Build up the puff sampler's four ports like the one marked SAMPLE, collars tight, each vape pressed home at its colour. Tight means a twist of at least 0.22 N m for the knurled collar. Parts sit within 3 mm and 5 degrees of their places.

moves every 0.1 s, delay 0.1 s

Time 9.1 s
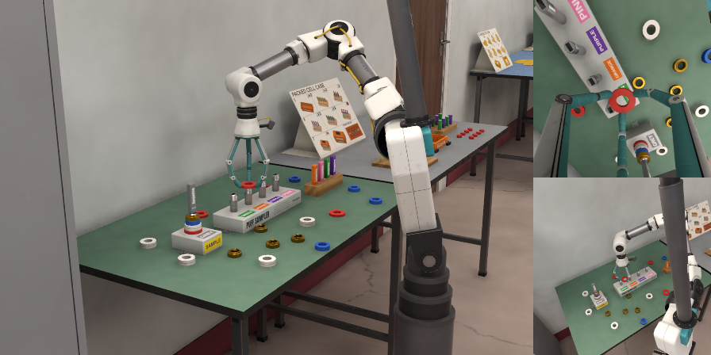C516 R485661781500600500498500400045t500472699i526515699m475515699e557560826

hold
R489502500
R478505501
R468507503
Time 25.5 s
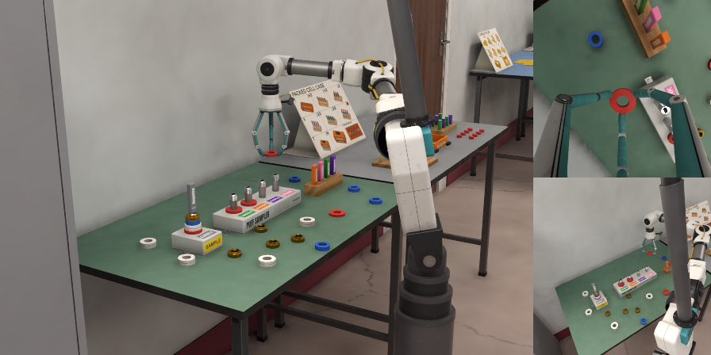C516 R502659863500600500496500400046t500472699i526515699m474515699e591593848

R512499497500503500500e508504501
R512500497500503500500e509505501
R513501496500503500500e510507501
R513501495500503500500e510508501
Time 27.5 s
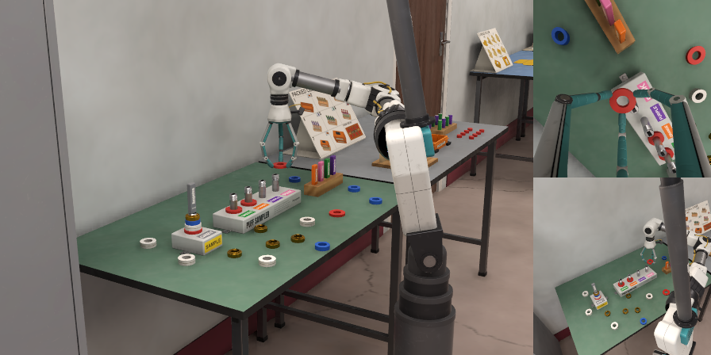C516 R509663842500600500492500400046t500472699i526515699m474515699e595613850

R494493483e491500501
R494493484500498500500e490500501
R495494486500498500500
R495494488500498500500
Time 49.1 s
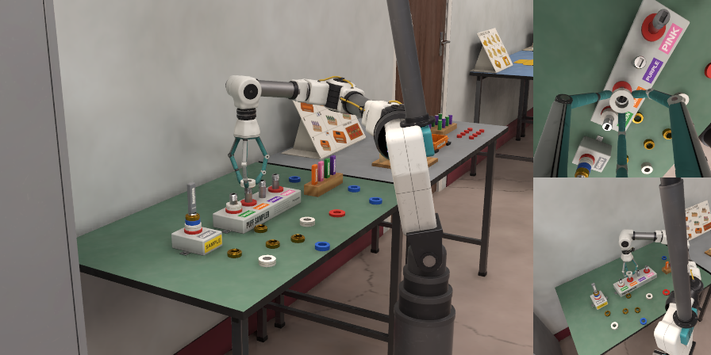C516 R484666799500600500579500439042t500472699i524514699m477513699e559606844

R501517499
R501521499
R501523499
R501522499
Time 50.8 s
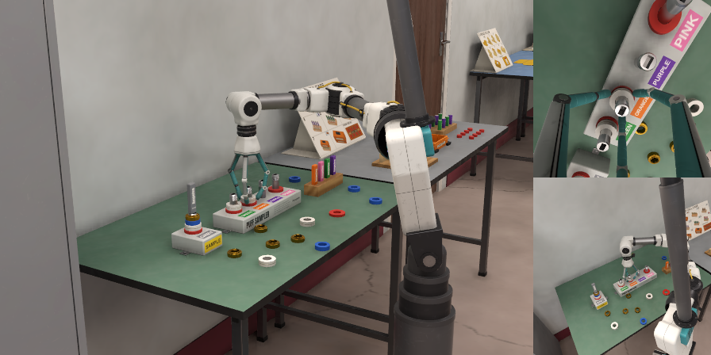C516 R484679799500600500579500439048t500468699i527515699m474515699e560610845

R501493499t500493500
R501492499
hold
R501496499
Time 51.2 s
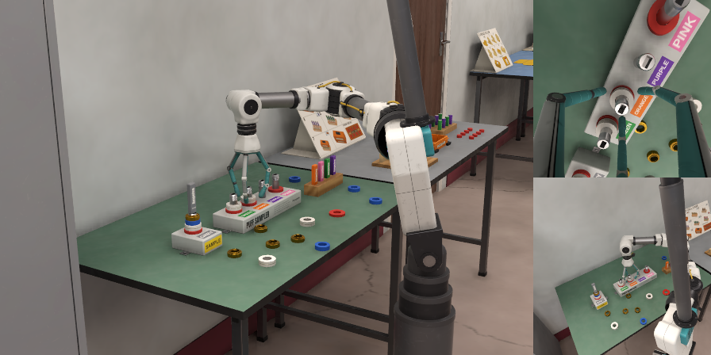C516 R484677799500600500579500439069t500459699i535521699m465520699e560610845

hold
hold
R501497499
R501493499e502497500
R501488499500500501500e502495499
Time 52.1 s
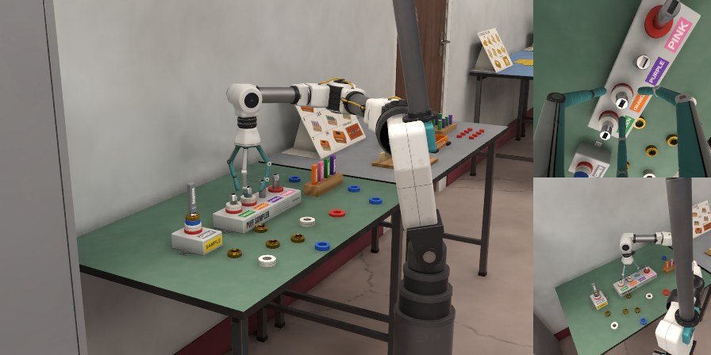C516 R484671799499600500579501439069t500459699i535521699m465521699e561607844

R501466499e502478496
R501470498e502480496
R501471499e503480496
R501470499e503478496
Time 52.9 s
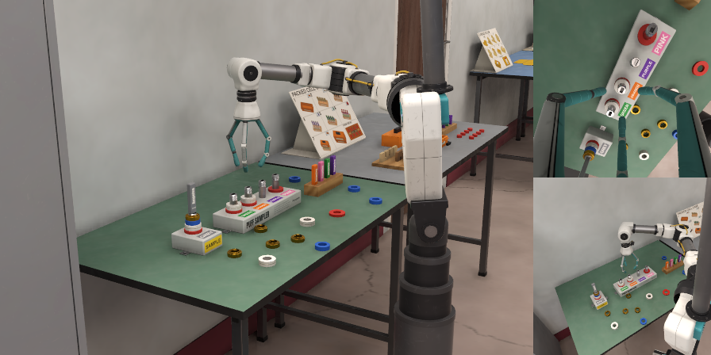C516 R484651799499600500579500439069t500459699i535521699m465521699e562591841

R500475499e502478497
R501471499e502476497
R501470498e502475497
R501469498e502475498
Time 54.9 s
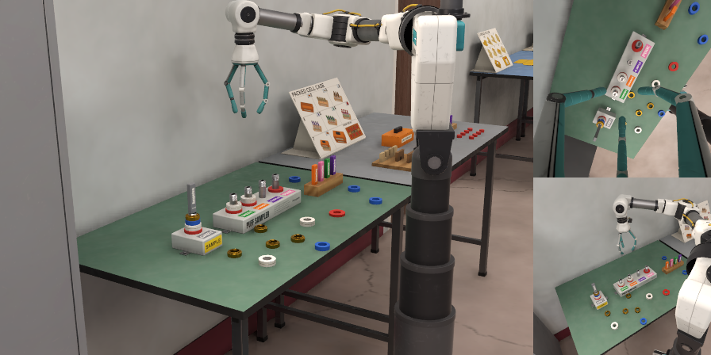C516 R484610799500600500579500439069t500459699i535521699m465521699e562553837

hold
hold
R510507499
R520518500
R532532501
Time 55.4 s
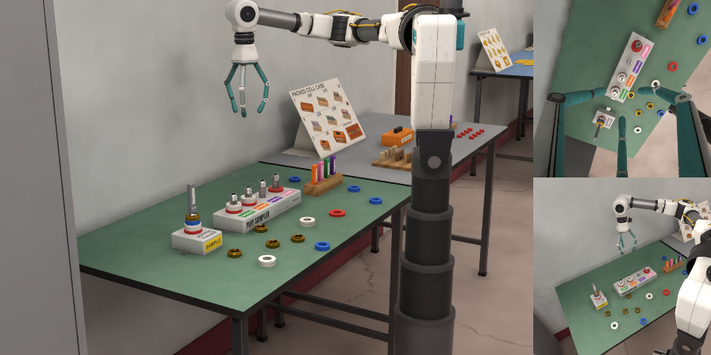C516 R484610799500600500579500439069t500459699i535521699m465521699e562553838

R540541502
R545546502
R546548501
R547548501
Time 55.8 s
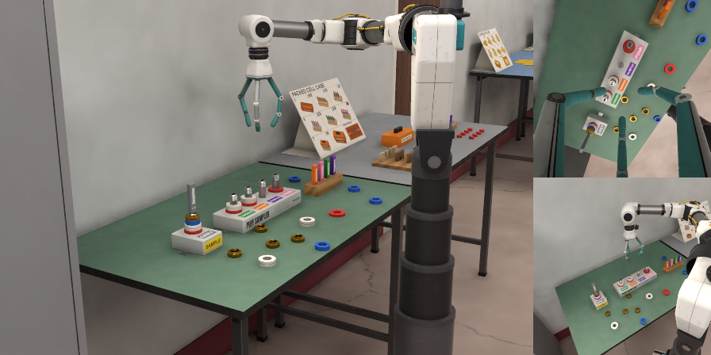C516 R496623800500600500579500439069t500459699i535521699m465521699e574557842

R547548501
R547547501
R546548501
R546548501
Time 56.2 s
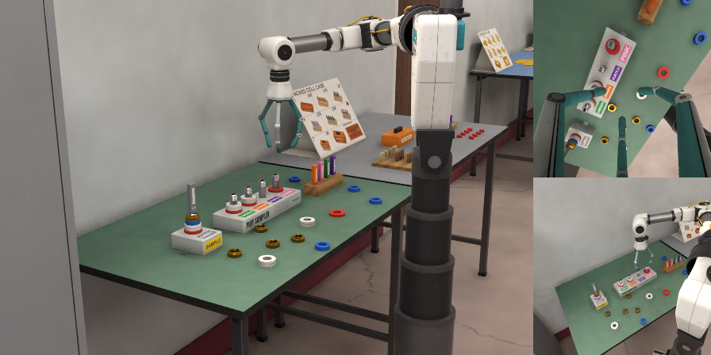C516 R511640801500600500579500439069t500459699i535521699m465521699e587558846

R546548501500500501500
R547548501
R547548501
R546548502
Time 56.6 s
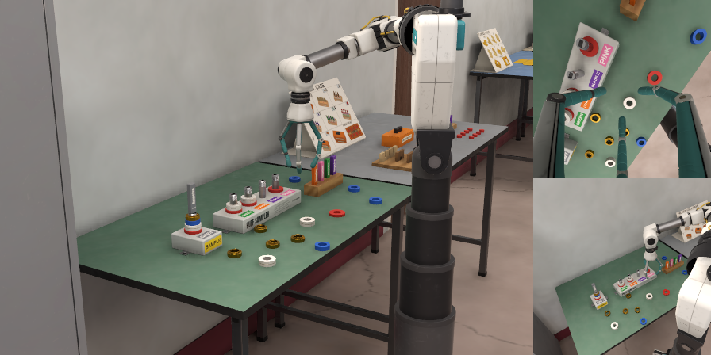C516 R527657802500600500579501439069t500459699i535521699m465521699e598557847

R546548502
R545548502
R545548501
R539543501
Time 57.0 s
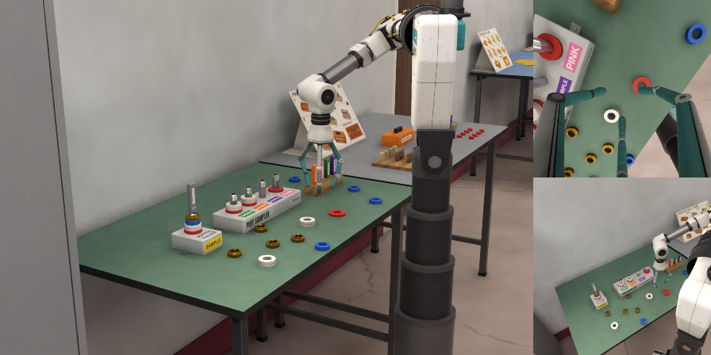C516 R542674803499600500579501439069t500459699i535521699m465521699e605556848

R530536500
R518522500
R510511499
hold
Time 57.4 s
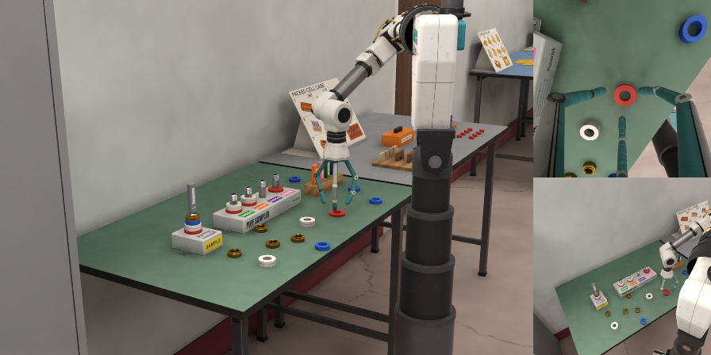C516 R553687803499600500579501439069t500459699i535521699m465521699e606558848

hold
hold
R500507498t500502500i498499500m502499500
R500514498t500505500i496497500m504497500
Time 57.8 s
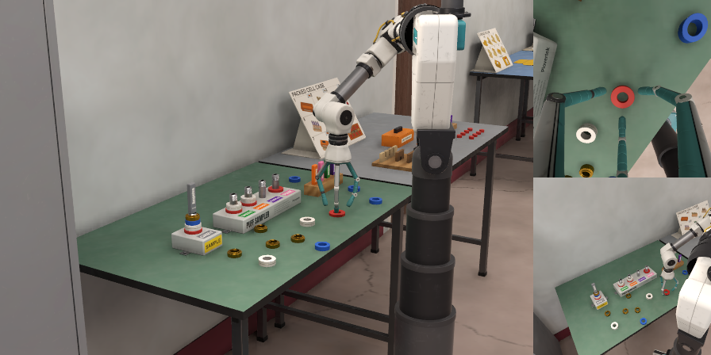C516 R554688803499600500579501439069t500459699i535521699m465521699e607558848

R500516498
R500511499t500504500i496498500m504498500
R501505499t500504500i496498500m504498500
Rt500504500i496498500m504498500
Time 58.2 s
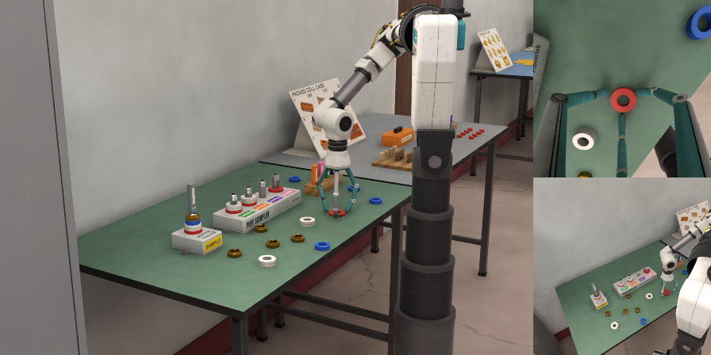C516 R553693803499600500579501439058t500465699i531518699m469518699e605561847

Rt500504500i496498500m504498500
Rt500504500i496498500m504498500
Rt500504500i496498500m504498500
Rt500504500i496498500m504497500
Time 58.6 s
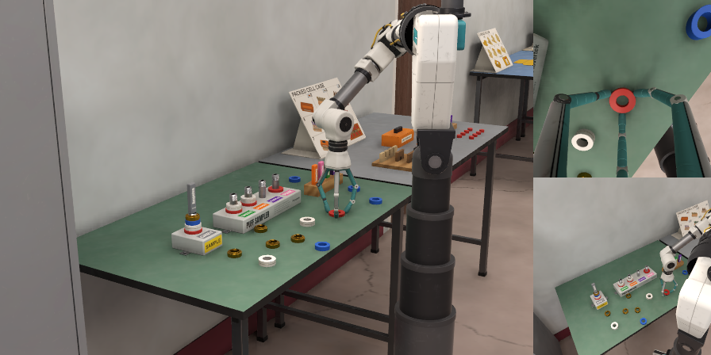C516 R554693803499600500579501439049t500469699i527516699m473516699e605562847

Rt500502499i496498499m504497499
Rt500506498i491494497m509494497
Rt500511497i485491496m515492496
Ri486492497
R499492499m513493497
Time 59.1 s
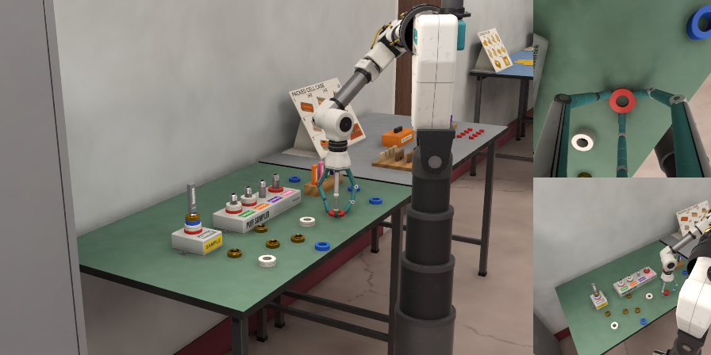C516 R554693803499600500579501439046t500471699i526515699m475515699e605562847

R495480500t500510498
R484467502i486493496
R470458504500499500500
R457457507
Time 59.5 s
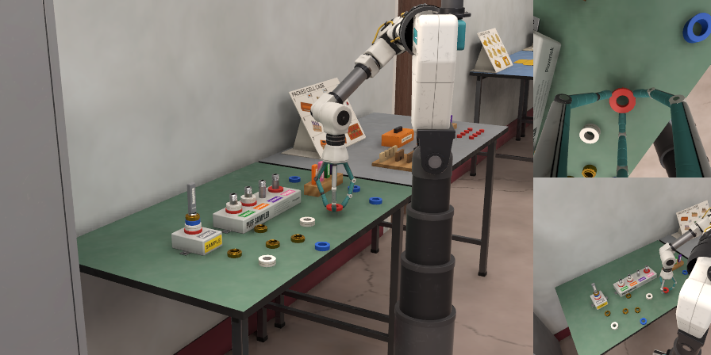C516 R550686804499600500579501439046t500471699i526515699m475515699e606559847

R448460510500498500500e484498499
R443466511500498500500
R439470512500497500500
R438473512
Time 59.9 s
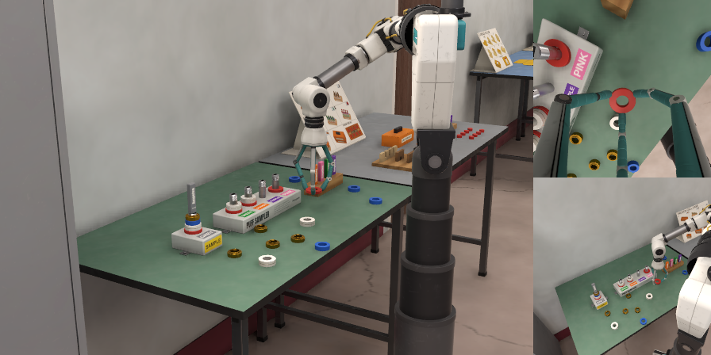C516 R533674808499600500581501441046t500471699i526515699m475515699e602558848

R437475512500498500500
R437477512500498500500
R437479512500498500500
R441484511501498501500
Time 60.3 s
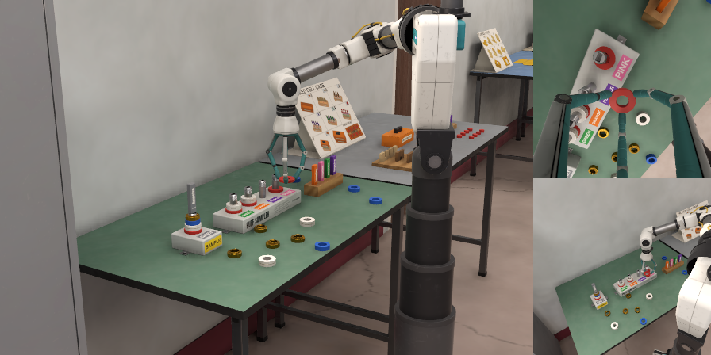C516 R511666812500600500582500443046t500471699i526515699m475515699e590562846

R450493509501498501500
R466500506
R482501503
hold
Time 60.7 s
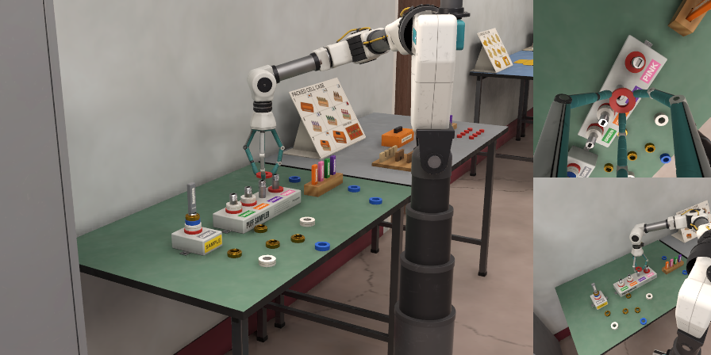C516 R495664816500600500583500445046t500471699i526515699m475515699e578567842

hold
hold
hold
R501503499
R501507500
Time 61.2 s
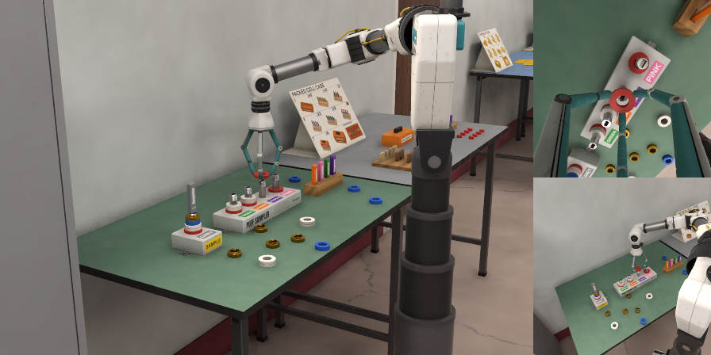C516 R494664816500600500583500445046t500471699i526515699m475515699e577567841

R501511500
R500513500
R500516499
R501519498
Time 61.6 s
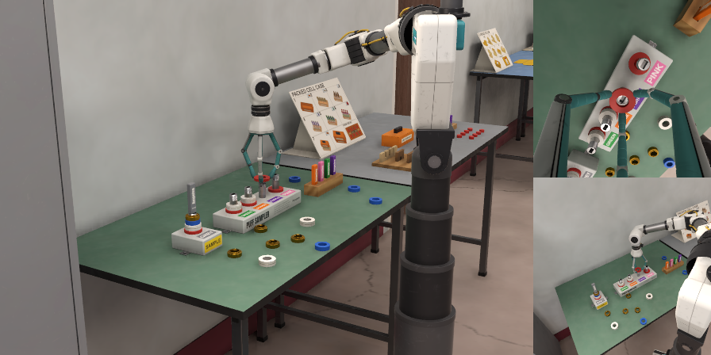C516 R494667817500600500583500445046t500471699i526515699m475515699e576568841

R501525499t500508498i486492496m514491496
R501529499
R501527499
R501521499
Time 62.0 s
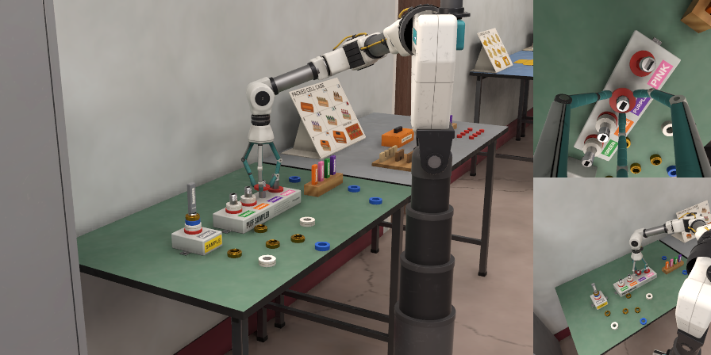C516 R494676816500600500583500445046t500471699i526515699m475515699e575572839

R501512499
R501505499
hold
hold
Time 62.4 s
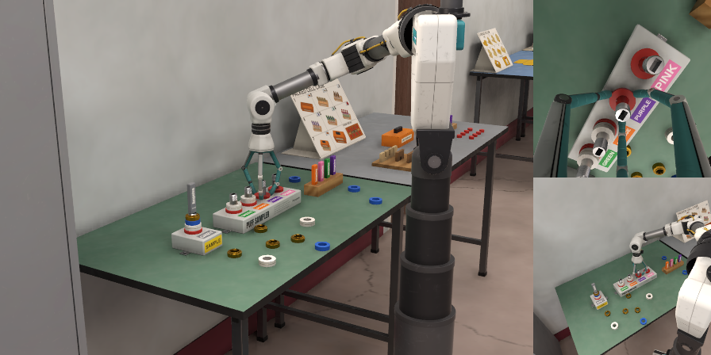C516 R494681816500600500583500445046t500471699i526515699m474515699e574574838

Rt500507499i490494498m510494498
R500498499t500502499i497498499m504498499
Rt500499500i501500500m499500500
Rt500499500i501501500m499501500
Rt500498500i501501500m498501500
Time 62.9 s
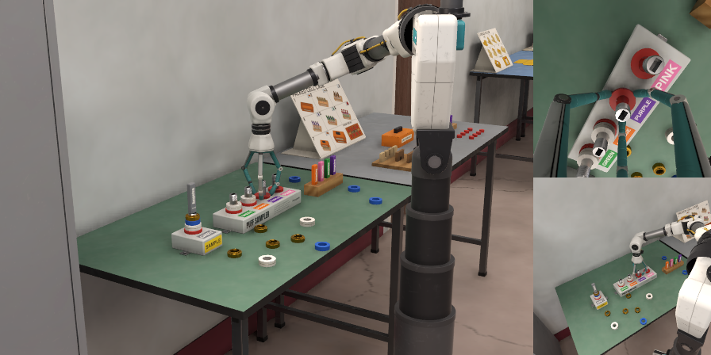C516 R494681816500600500583500445048t500470699i527516699m474515699e574574838

Rt500498500i502501500m498501500
R501496498t500494500i505503500m495503500
R501492498t500494500m495503500
R501480497t500495500i504502500m496502500
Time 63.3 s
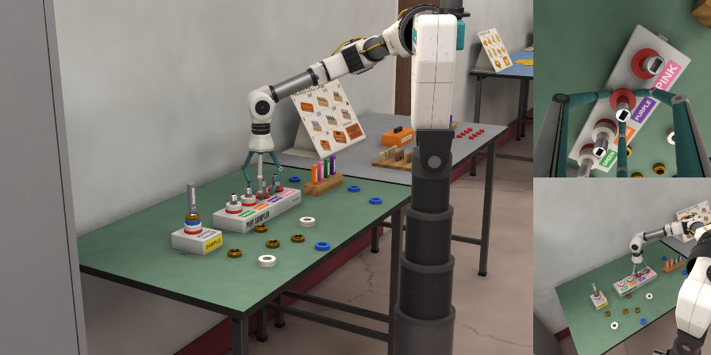C516 R494681816500600500583501445055t500467699i530518699m471517699e574574838

R501468494t500497501
R502456481e502482506
R503452467
R504462450
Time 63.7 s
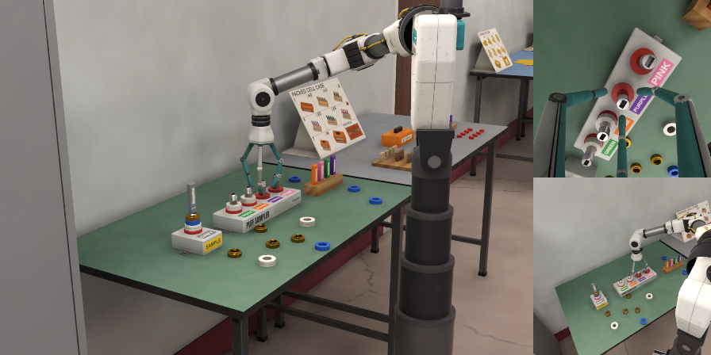C516 R494673814499600500583501445064t500461699i533519699m467519699e575571840

R503476438
R503493431
R503504429
R504512429
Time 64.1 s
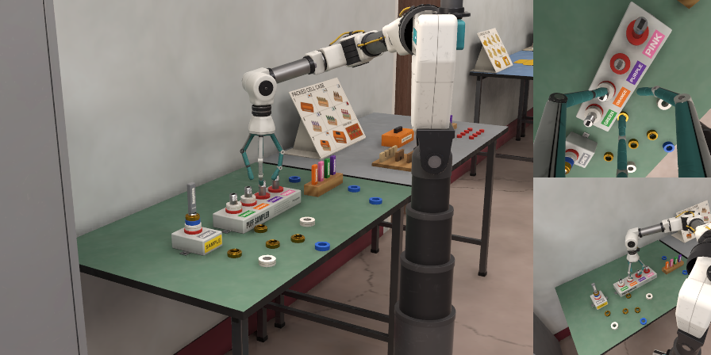C516 R495663796499600500583501445064t500461700i533519699m467519699e570569838

R504515429
R504516430
R504517430
R504517430e468521468
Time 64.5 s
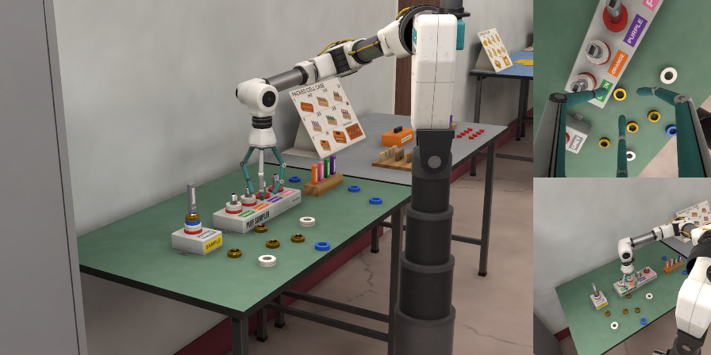C516 R495668772499600500583501445064t500461700i533519699m467519699e560576831

R504517430e468521465
R503516430e468521462
R504517430e470522459
R504517429
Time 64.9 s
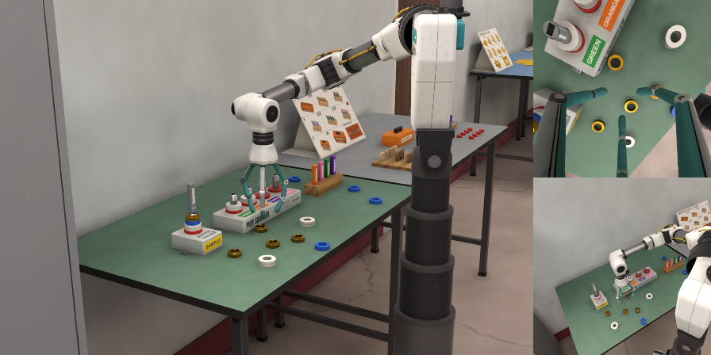C516 R496674749500600501583501445064t500461700i533519699m467519699e548584819

R504517430
R504518430
R504518432
R504519440
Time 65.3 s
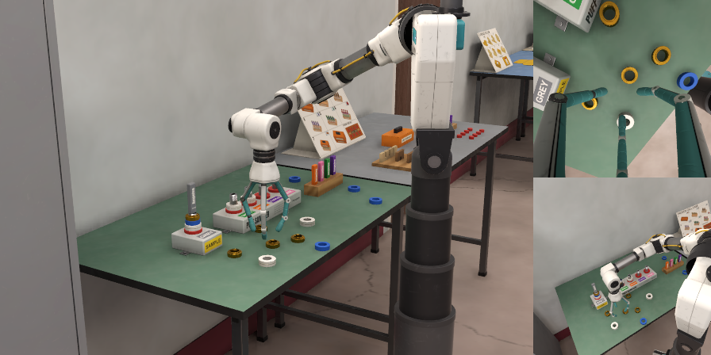C516 R497680725500600501583500445064t500461700i533519699m467519699e538592802

R503517452
R502512470
hold
hold
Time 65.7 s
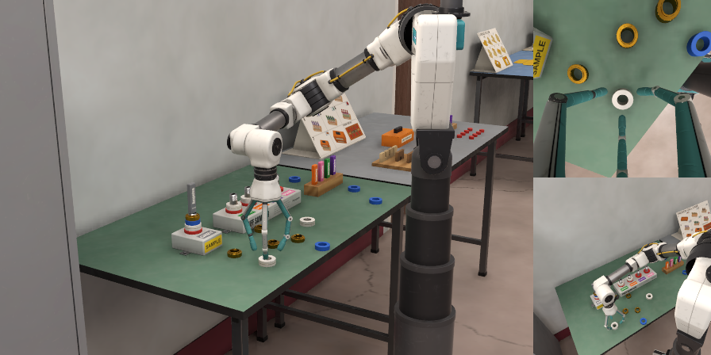C516 R498687708500600501583500445064t500461700i533519699m467519699e533598788

R501499499
hold
hold
R501507500t500505500i496498500m504498500
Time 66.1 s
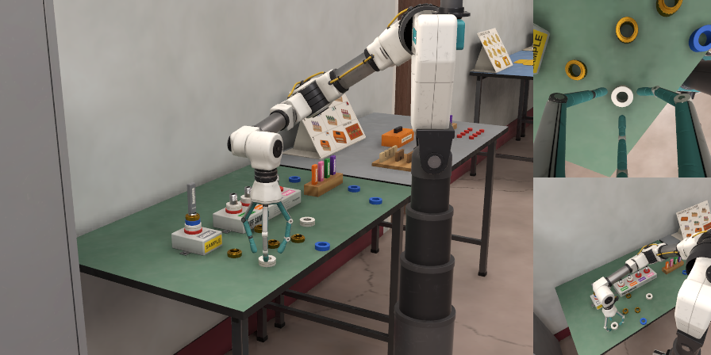C516 R498687707500600500583501445064t500461700i533519699m467519699e533598787

R500515501
R501516500t500505500i496498500m504498500
R501512499t500505500i496497500m504498500
Rt500505500m504498500
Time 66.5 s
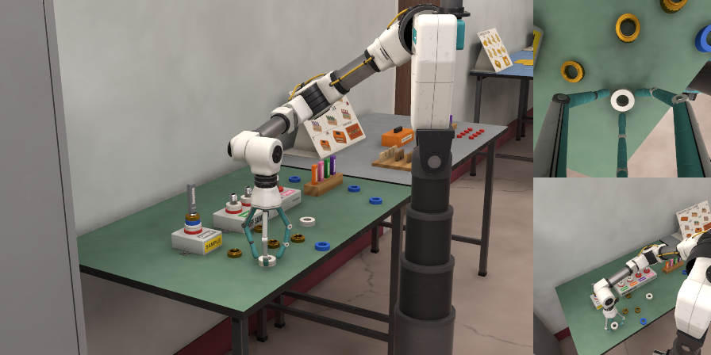C516 R498691707500600500583500445054t500467700i529517699m471517699e534599787

Rt500505500i496498500m504497500
Rt500505500i496498500m504497500
Rt500505500i496498500m504498500
Rt500501500i499499500m501500500
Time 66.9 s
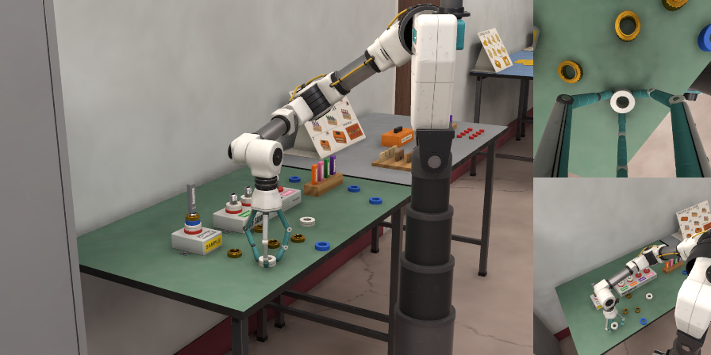C516 R498692707500600500583501445044t500472700i525515699m475514699e534600786

Rt500505498i494496498m506496498
Rt500509497i489493497m511493497
Rt500512497i486492496m514491496
Rt500511497
Ri487492496m514492496
